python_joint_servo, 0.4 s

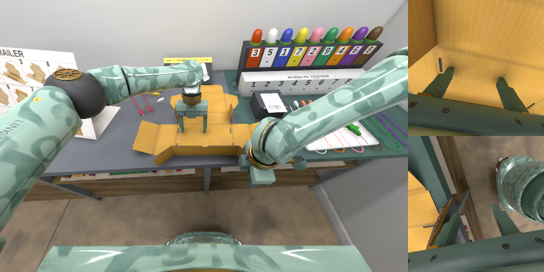R joints 123 30 -130 139 96 -68 34, 340 -139 36, 5 0 -100, -100 -2 -5, 60. L joints 97 7 -104 60 140 -104 83, 533 43 17, -30 0 -95, -1 -100 0, 80. Torso joints 242. Base. Head 0 54. Camera 180 0 466, 58 0 -81, 0 -100 0
right.servo_j([2.152, 0.522, -2.274, 2.419, 1.672, -1.186, 0.594])
right.gripper.move(0.060)
left.servo_j([1.700, 0.114, -1.811, 1.046, 2.440, -1.818, 1.454])
left.gripper.move(0.080)
torso.move(0.242)
base.move(0.000, 0.000, 0.000)
head.move(-0.001, 0.950)

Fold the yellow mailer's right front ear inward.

right.servo_j([2.044, 0.660, -2.202, 2.302, 1.713, -1.282, 0.404])
left.servo_j([1.671, 0.107, -1.815, 1.021, 2.424, -1.802, 1.426])
torso.move(0.246)
